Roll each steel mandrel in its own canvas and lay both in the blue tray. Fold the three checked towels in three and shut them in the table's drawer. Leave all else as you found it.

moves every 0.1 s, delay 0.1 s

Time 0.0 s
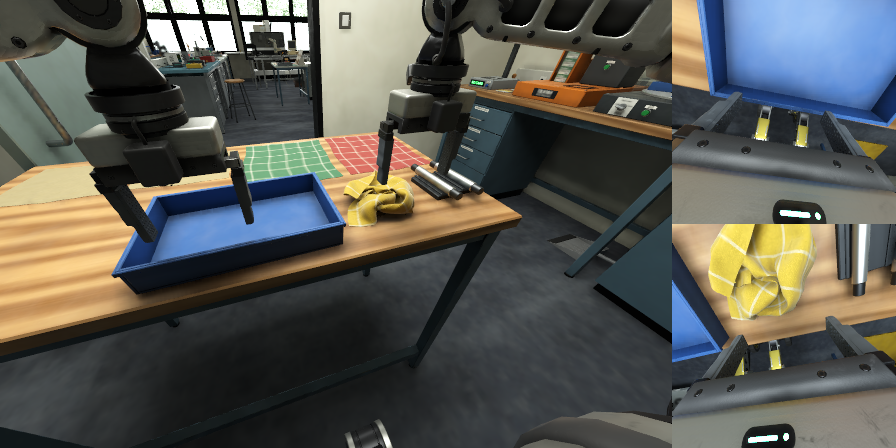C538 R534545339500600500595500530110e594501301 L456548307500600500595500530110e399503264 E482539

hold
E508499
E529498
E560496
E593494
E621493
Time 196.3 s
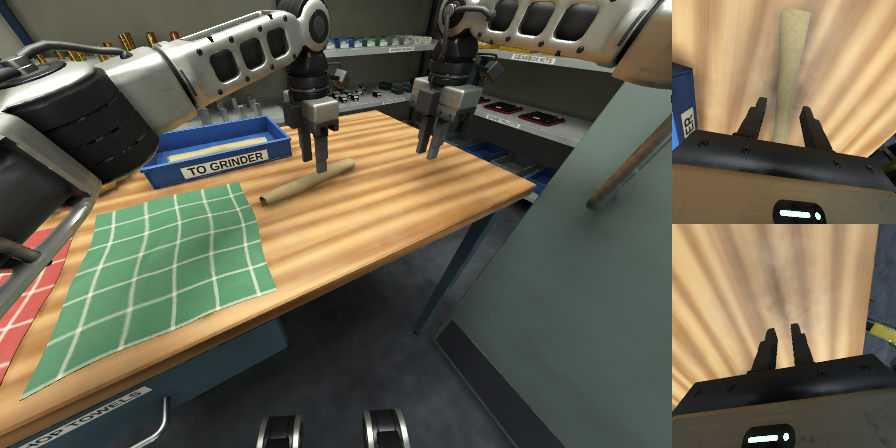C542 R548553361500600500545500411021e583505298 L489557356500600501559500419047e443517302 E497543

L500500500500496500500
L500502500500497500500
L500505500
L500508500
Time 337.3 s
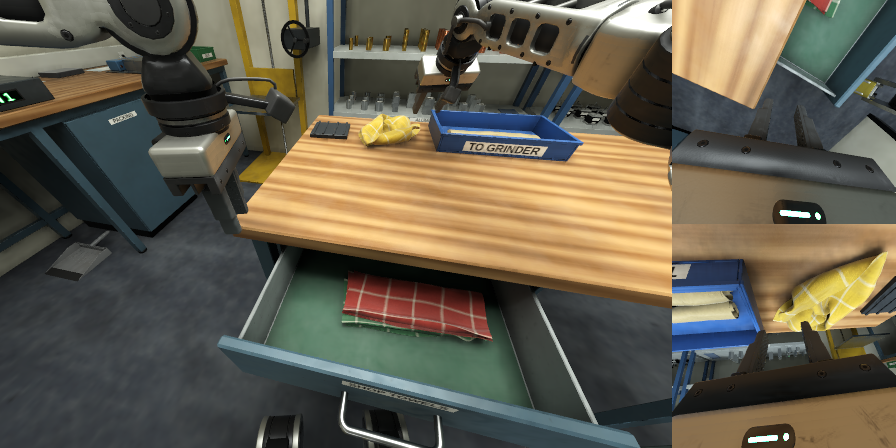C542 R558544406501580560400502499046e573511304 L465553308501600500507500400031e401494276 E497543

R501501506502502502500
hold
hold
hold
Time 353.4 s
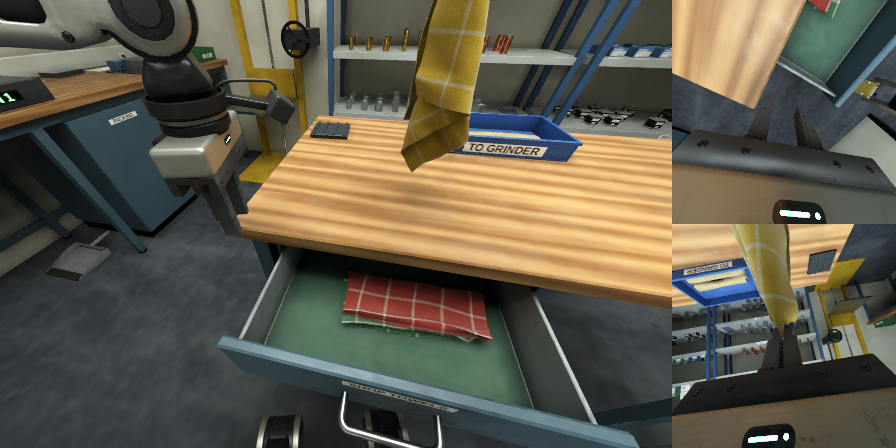C542 R537472349505571570400500507003e581471271 L465553308501600500507500400031e401494276 E497543

hold
hold
hold
hold
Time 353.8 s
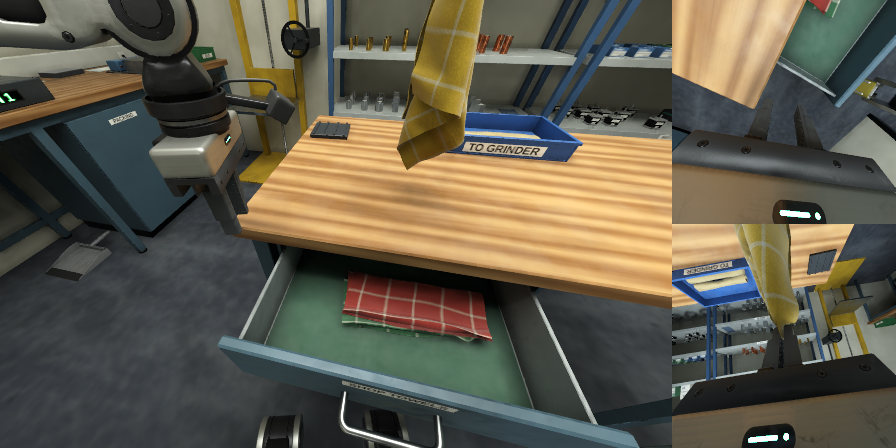C542 R537472349505571570400500507003e581471271 L465553308501600500507500400031e401494276 E497543

hold
hold
hold
hold
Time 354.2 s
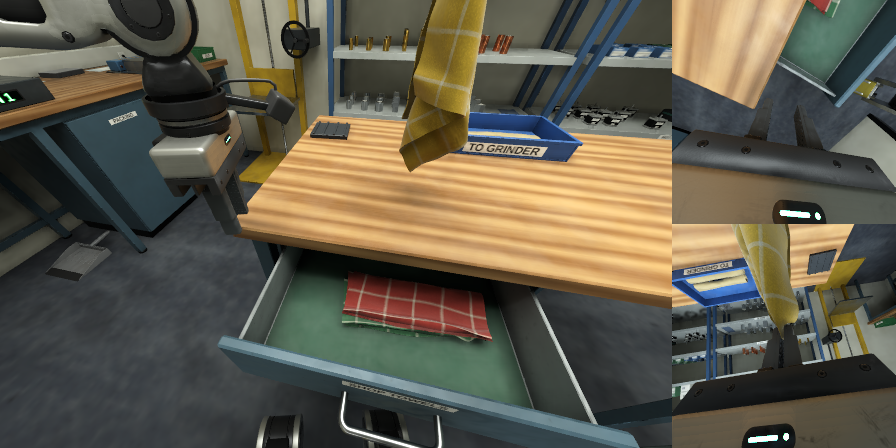C542 R537472349505571570400500507003e581471271 L465553308501600500507500400031e401494276 E497543

hold
hold
hold
hold
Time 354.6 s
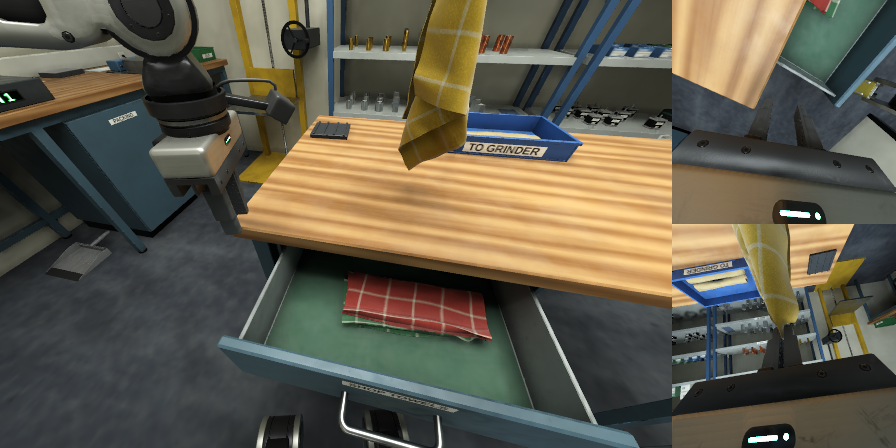C542 R537472349505571570400500507003e581471271 L465553308501600500507500400031e401494276 E497543

hold
hold
hold
hold
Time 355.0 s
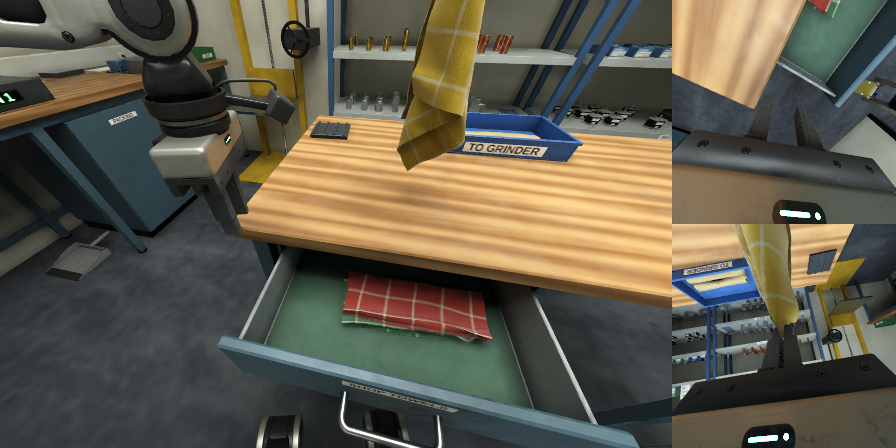C542 R537472349505571570400500507003e581471271 L465553308501600500507500400031e401494276 E497543

hold
hold
hold
hold
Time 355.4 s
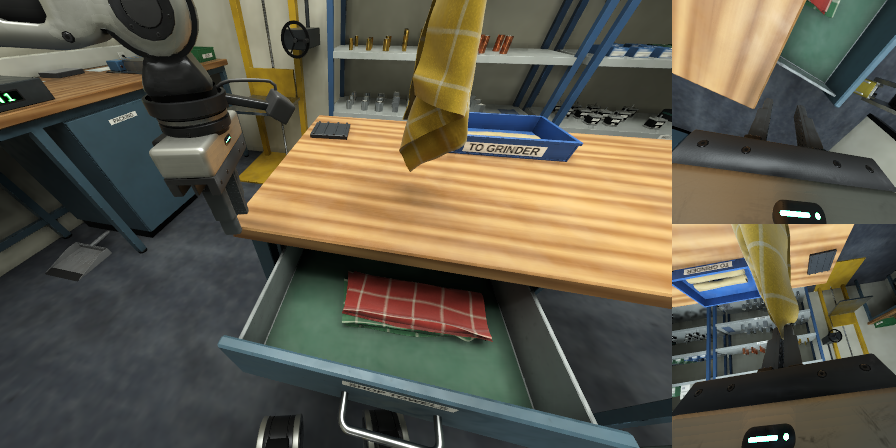C542 R537472349505571570400500507003e581471271 L465553308501600500507500400031e401494276 E497543

hold
hold
hold
hold
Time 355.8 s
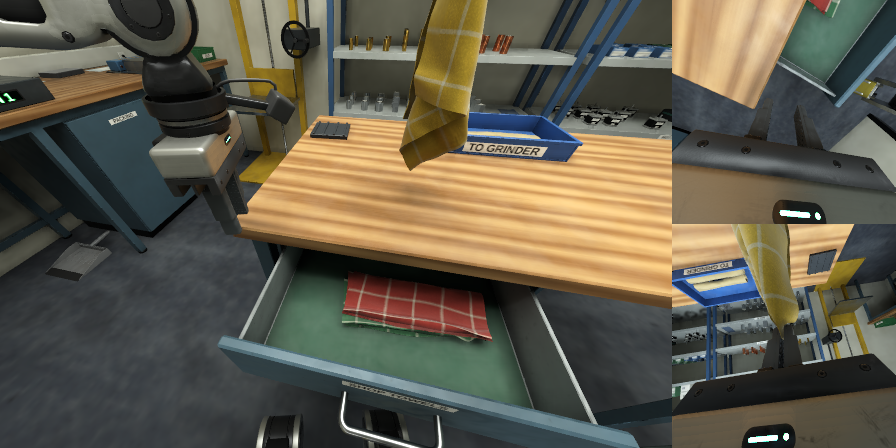C542 R537472349505571570400500507003e581471271 L465553308501600500507500400031e401494276 E497543

hold
hold
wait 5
L501498502500500499500
L503497504499501497500
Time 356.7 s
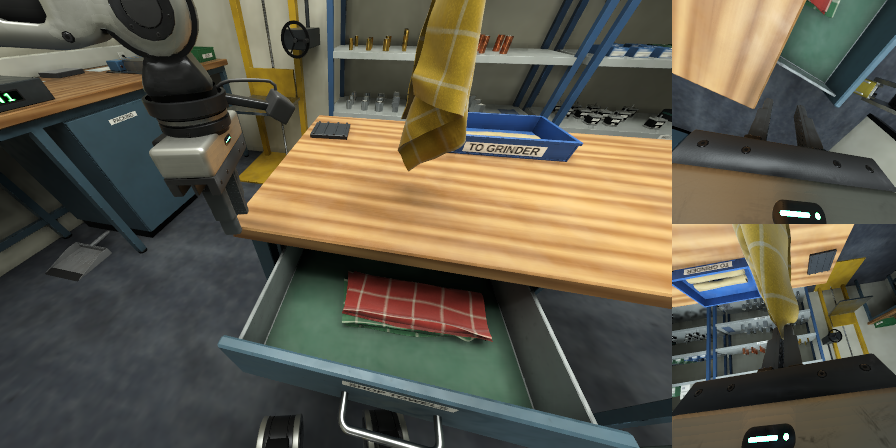C542 R537472349505571570400500507003e581471271 L465553309501600500507500400031e401494276 E497543

L505494508499502494500
L507491511499502492500
L509488514498503490500
L510487517498504488500
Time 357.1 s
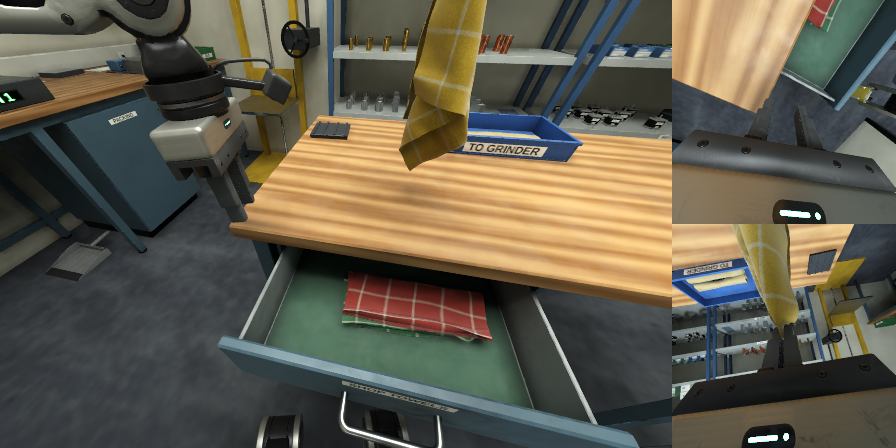C542 R537472349505571570400500507003e581471271 L468550312510599498504498400031e400495277 E497543

L512485519498504486500
L513484520498504485500
L514482520498504484500
L515481521498504483500
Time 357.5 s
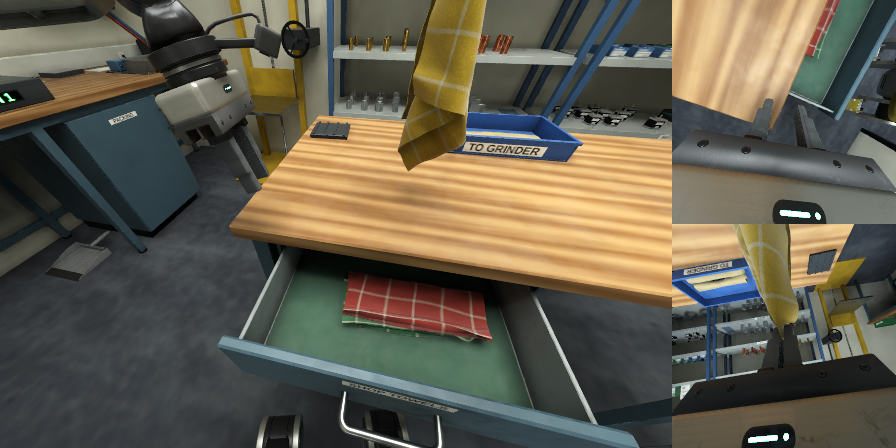C542 R537472349505571570400500507003e581471271 L473543321530595493497494400031e400500280 E497543

L515482521498503483500e506508509
L515483520499503484500e507507509
L515483518499503485500e507508509
L515483517499503485500
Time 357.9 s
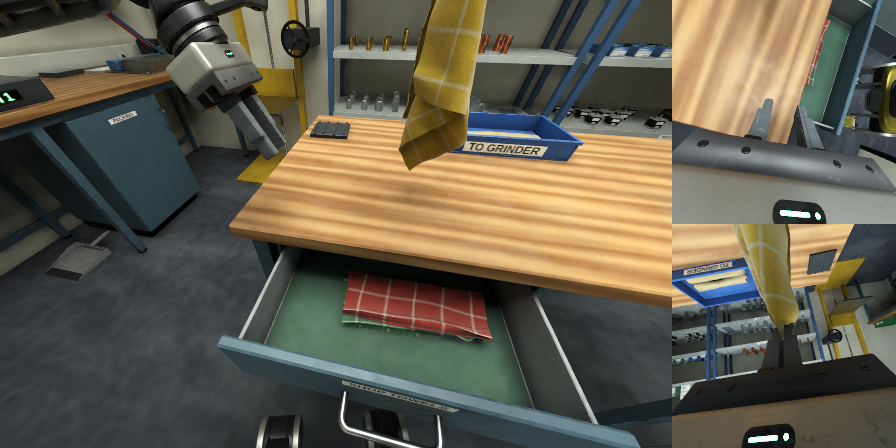C542 R537472349505571570400500507003e581471271 L479535329552585489490493401031e402503283 E497543

L516484516499502486500
L519484514499502486500
L524483514499502485500
L529483514499502484500e517517516
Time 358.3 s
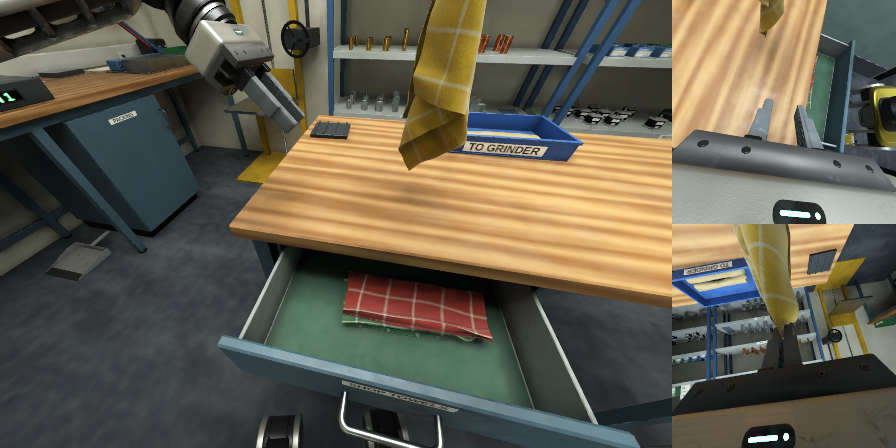C542 R537472349505571570400500507003e581471271 L487528336568571485485494401031e407507288 E497543

L531483513499502484500e519522517
L532483513499502484500e522520516
L532482512499501484500e523519514
L531483510499501485500e522517511
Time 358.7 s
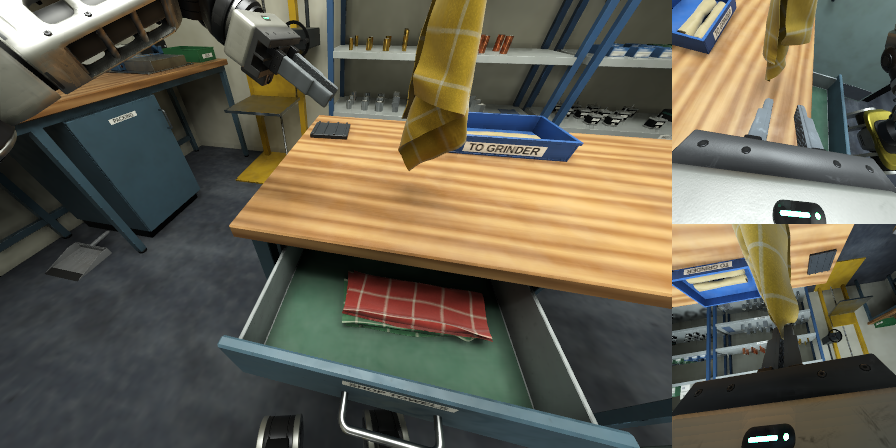C542 R537472349505571570400500507003e581471271 L501520342583553482481497402031e415515295 E497543

L527486509500501487500e521514510
L523488508500500489500e519514508
L516492506499500492500
L510495504499500495500
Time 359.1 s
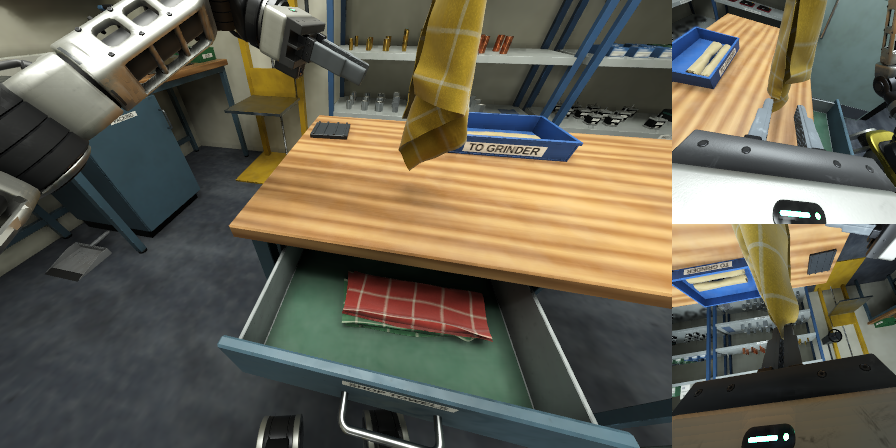C542 R537472349505571570400500507003e581471271 L511515346591537481479499402031e425521300 E497543

L505497501
hold
hold
hold
hold
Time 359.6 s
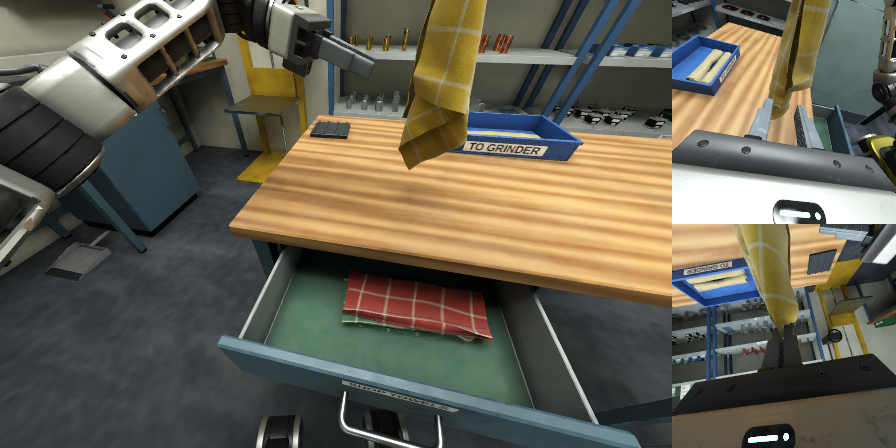C542 R537472349505571570400500507003e581471271 L513514346592534480479500402031e427522301 E497543

L502500499
L505500497
L508500493500500499500
L510501491
L512501490500500498500
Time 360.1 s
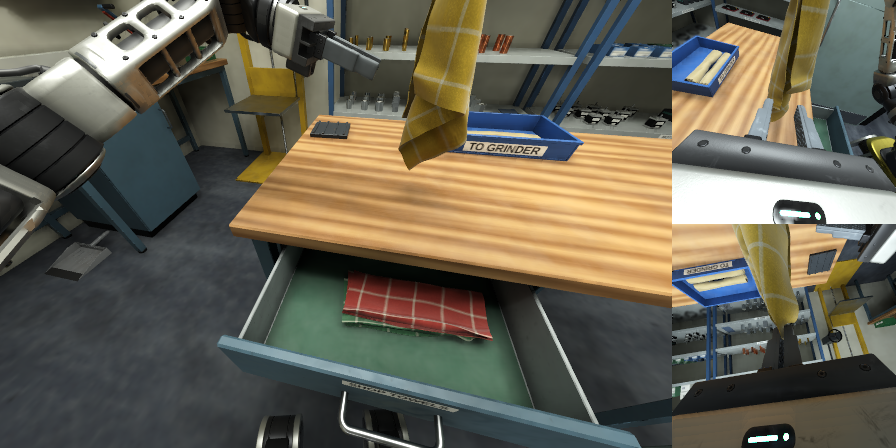C542 R537472349505571570400500507003e581471271 L515514345592534480479500402031e427523301 E497543

L514501489
L513500490500500499500
L511500491500500499500
L509500493
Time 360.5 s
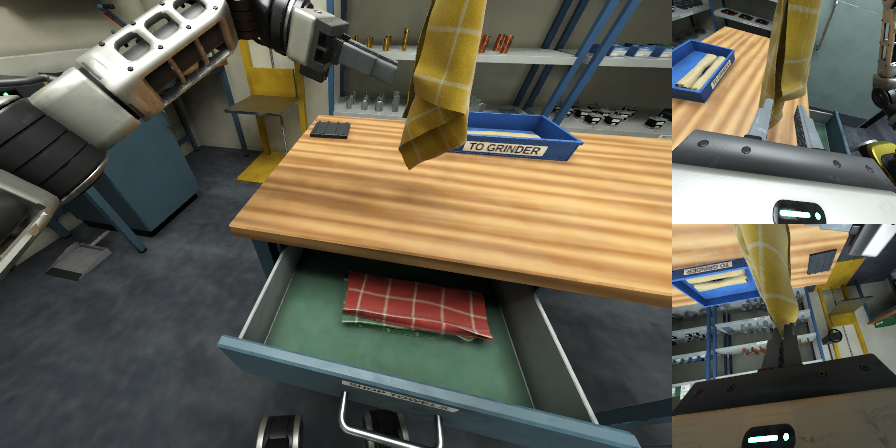C542 R537472349505571570400500507003e581471271 L521514340593532480479500402031e427524301 E497543

L506500495
L503500497
hold
hold
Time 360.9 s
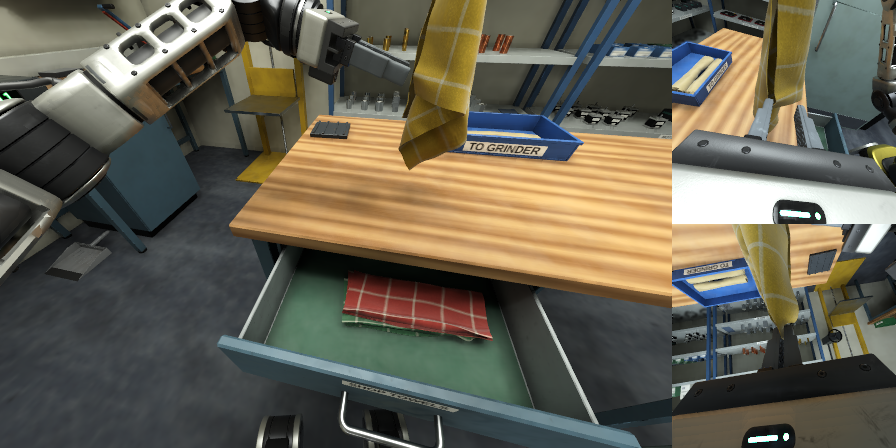C542 R537472349505571570400500507003e581471271 L524514338593531480479500402031e427525301 E497543

hold
L500500500
hold
L500500501
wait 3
L501501500
L502501499
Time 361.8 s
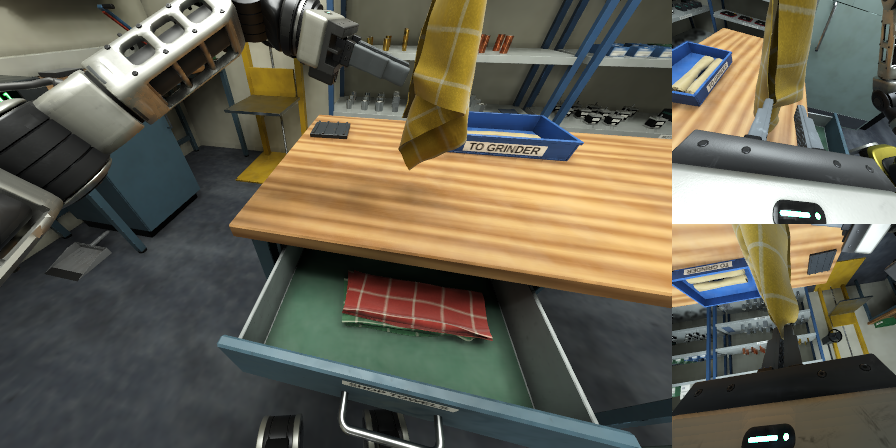C542 R537472349505571570400500507003e581471271 L524514338593531480479500402031e427525301 E497543

L503501499
L504501499
L505502499
L506502499e500498499
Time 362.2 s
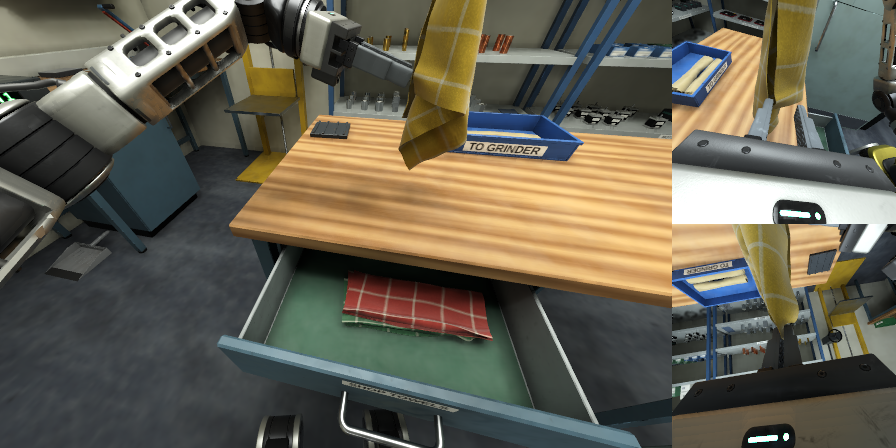C542 R537472349505571570400500507003e581471271 L525514338593531480479500402031e428525301 E497543

L506502499
L505501498
L505501497
L505501496
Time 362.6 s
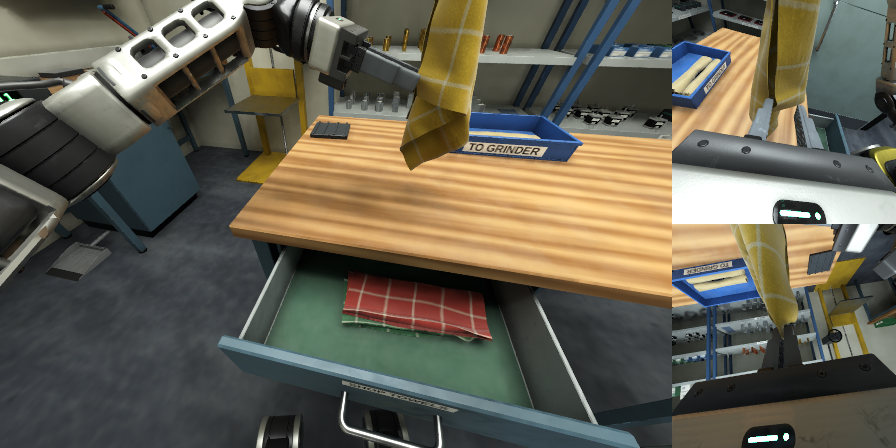C542 R537472349505571570400500507003e581471271 L527515337593531480479500402031e429525301 E497543

L505501495
L505501496
L504500497
L503500497
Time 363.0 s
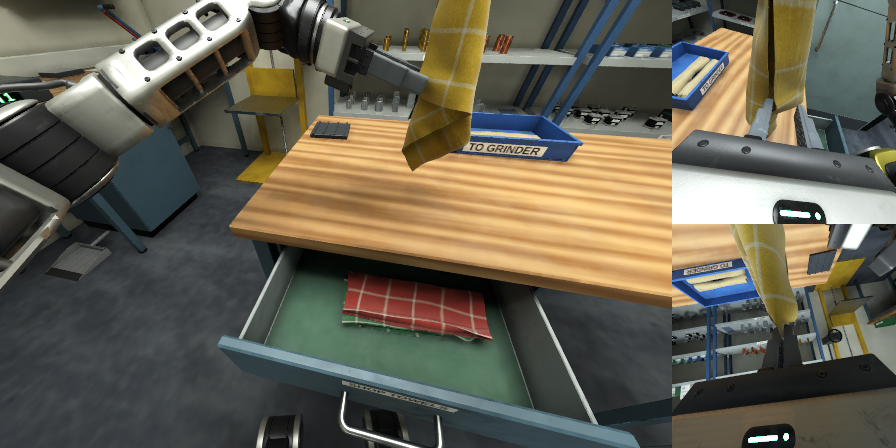C542 R537472349505571570400500507003e581471271 L530516335593531480479500402031e429525301 E497543

hold
L501500500
hold
L500500500
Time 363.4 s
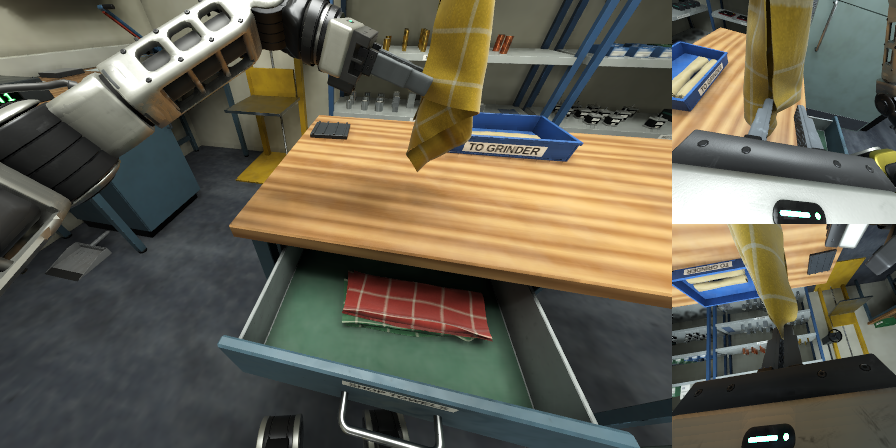C542 R537472349505571570400500507003e581471271 L530516335593531480479500402031e429525301 E497543

hold
hold
hold
hold
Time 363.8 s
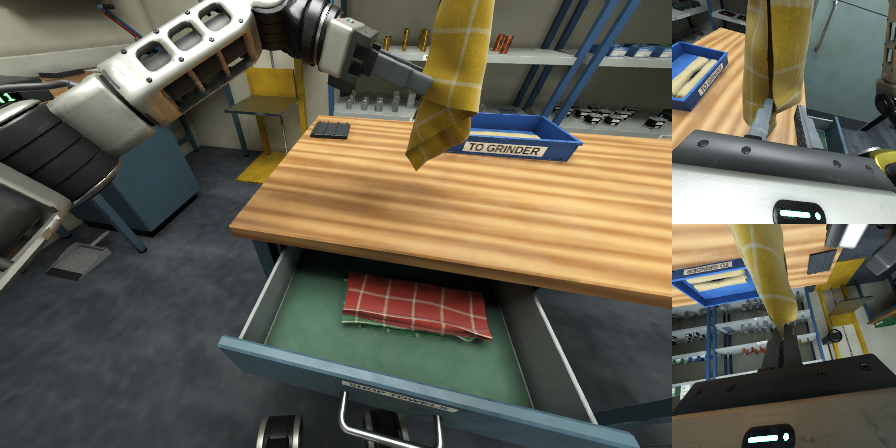C542 R537472349505571570400500507003e581471271 L530516335593531480479500402031e429525301 E497543

hold
hold
hold
hold
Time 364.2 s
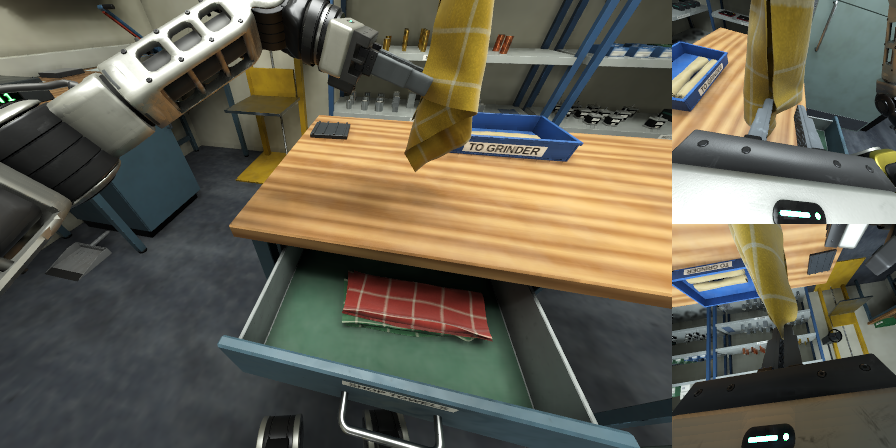C542 R537472349505571570400500507003e581471271 L530516335593531480479500402031e429525301 E497543

hold
hold
hold
hold
hold
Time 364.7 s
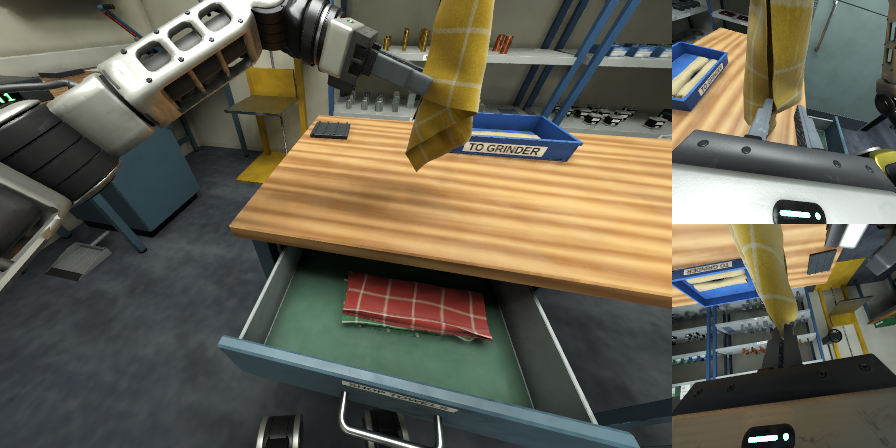C542 R537472349505571570400500507003e581471271 L530516335593531480479500402031e429525301 E497543

hold
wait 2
L503501500
L505501500
L506501499
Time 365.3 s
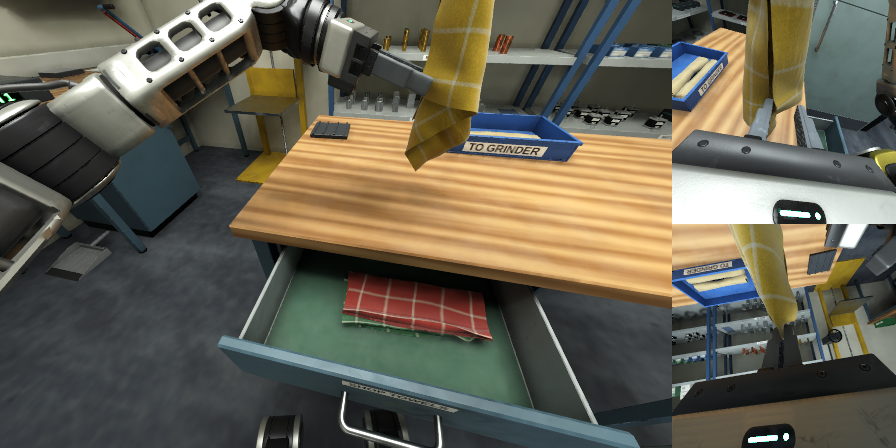C542 R537472349505571570400500507003e581471271 L531516335593531480479500402031e429525301 E497543

L505501499500500499492
L504501501
L503501503500500500493
L503501503
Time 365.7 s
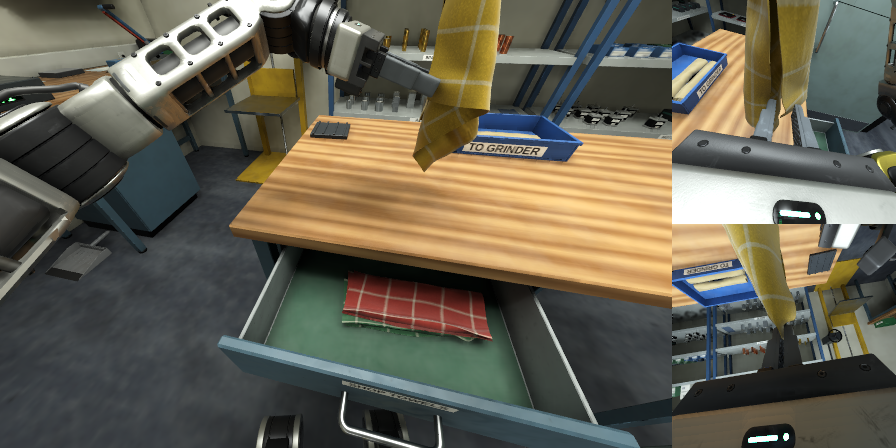C542 R537472349505571570400500507003e581471271 L533516335593531480479500402023e431526302 E497543

L503500503500500500493
L502500504
L501500504500500500495
L500500504
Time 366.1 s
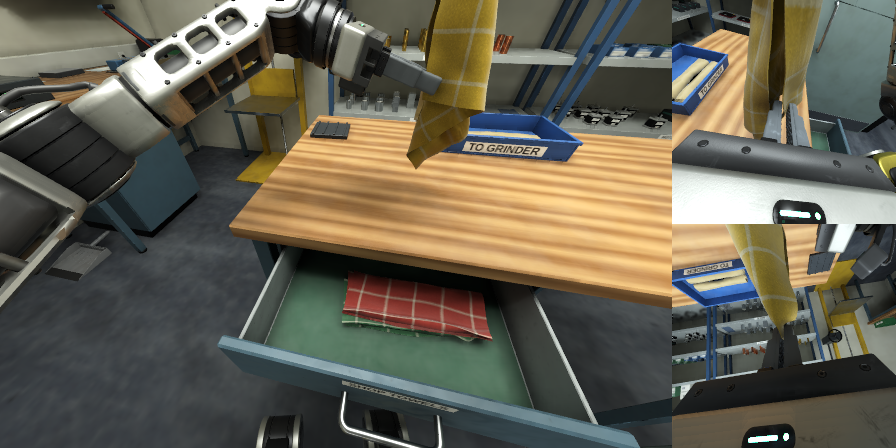C542 R537472349505571570400500507003e581471271 L534517336593531480479500402008e433526302 E497543

L501500504
hold
hold
hold
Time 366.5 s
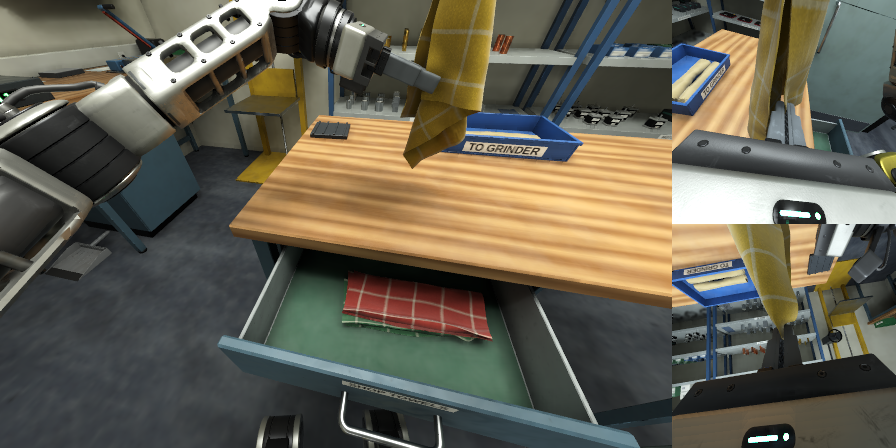C542 R537472349505571570400500507003e581471271 L534517338593531480479500402002e434526302 E497543

hold
hold
hold
hold
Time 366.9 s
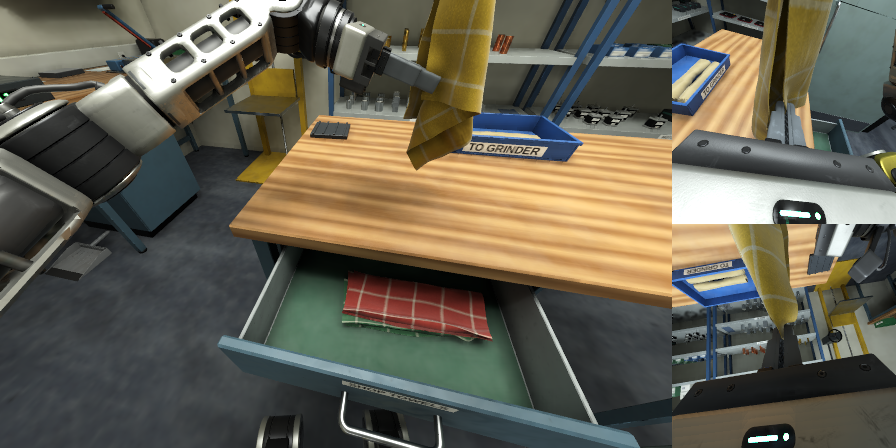C542 R537472349505571570400500507003e581471271 L534517338593531480479500402002e434526302 E497543

hold
hold
hold
hold
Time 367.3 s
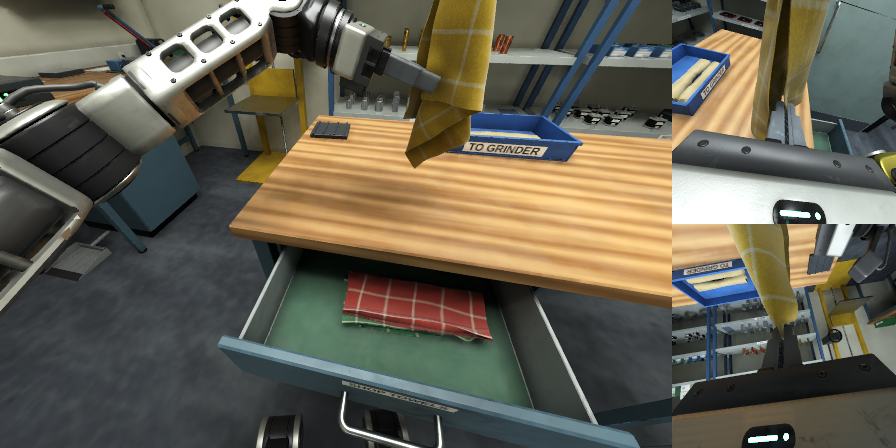C542 R537472349505571570400500507003e581471271 L534517338593531480479500402002e434526302 E497543

hold
hold
hold
R500500499500498500500 L498499500500500501500
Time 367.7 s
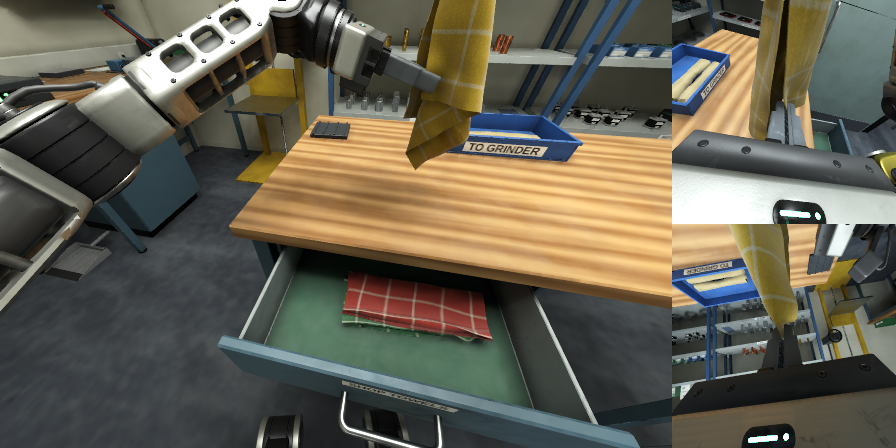C542 R537472349505571570400500507003e581471271 L534517338593531480479500402002e434526302 E497543

R500501497499496499500 L495497499500500502500
R500502493498493499500 L491495499501500504500
R499503491497490499500 L488493498501500506500
R499504489497486499500 L485491497501500507500
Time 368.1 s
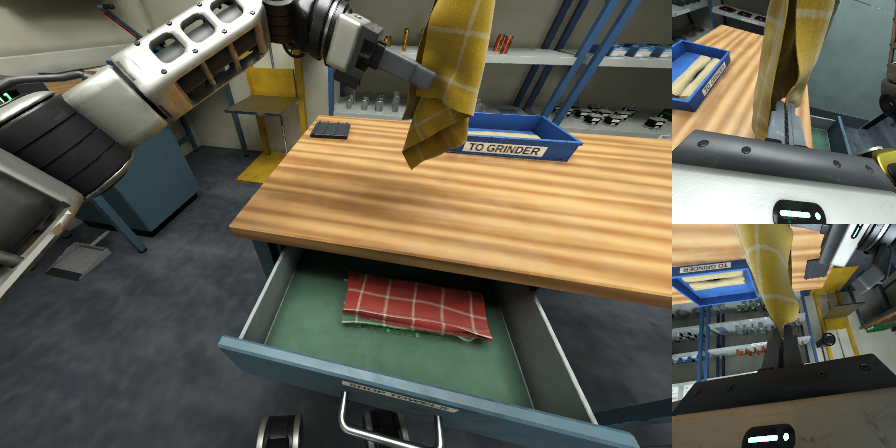C542 R537473347500572569400501499003e583472271 L532515337592535481479500402002e433524302 E497543

R498505487497484498500 L483490497502500508500e491480495
R498504486498483498500 L481489497502500509500
R498504485498482499500 L480488496502500510500
R498505485498481500500 L480489496502500510500
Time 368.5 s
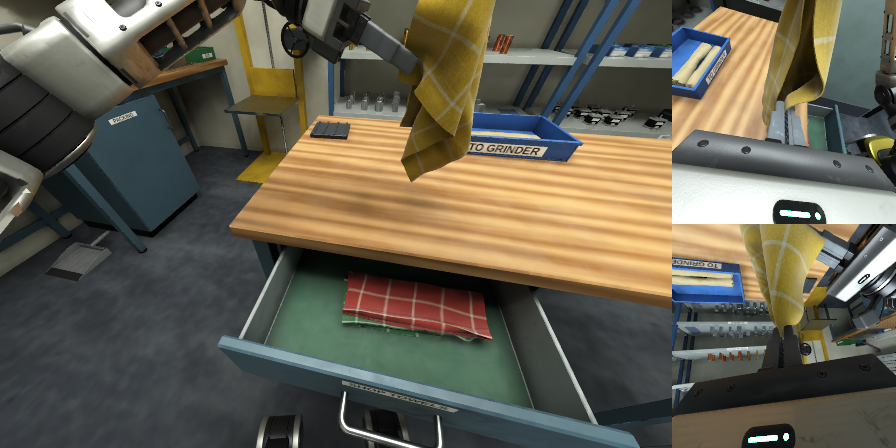C542 R536474342486575565403503476003e589475271 L524511336587546482479500402002e430516300 E497543

R498505485499481500500 L481488496502500510500
R498505486499483500500 L482488496502500510500
R498504487500484501500 L484489496502500509500
R498504488500484502500 L486490496502501509500
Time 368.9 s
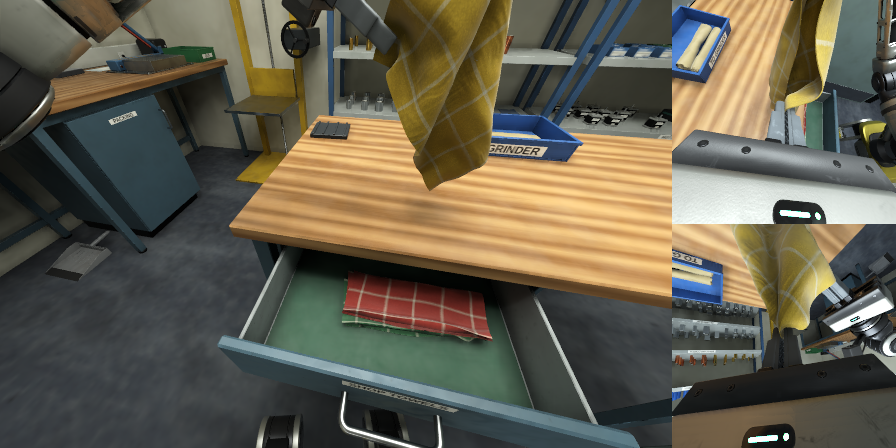C542 R535476336470576558413503451003e596480270 L516506334579559484479500402002e428508298 E497543

R499505490500485503500 L487490496501500509500
R499505490500485503500 L488489495502500509500
R499504488501484504500 L487488495502500509500
R498504487501484505500 L487488494502500509500
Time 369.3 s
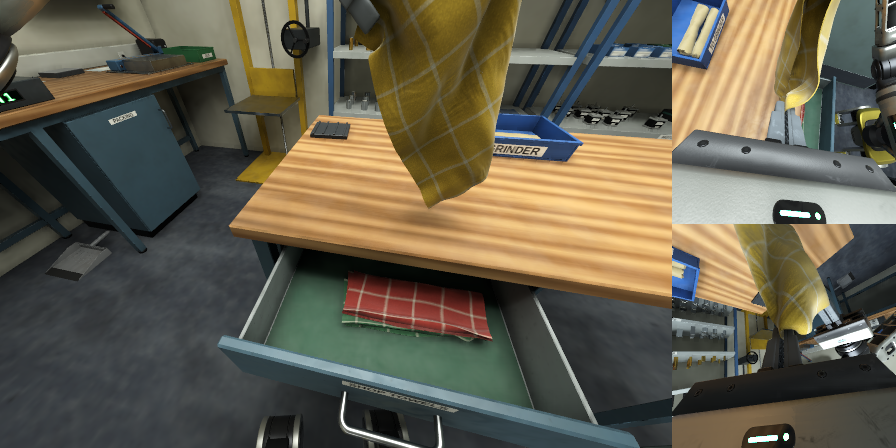C542 R534478331454574550426500432003e602485271 L510501332570570485479500402002e430501295 E497543

R498505488502484505500e513514498 L487488494502500510500
R498506489502483506500e513515498 L487487494502500510500
R499505489503484507500 L487487494502500510500
R499504489503485507500 L488487495502500510500
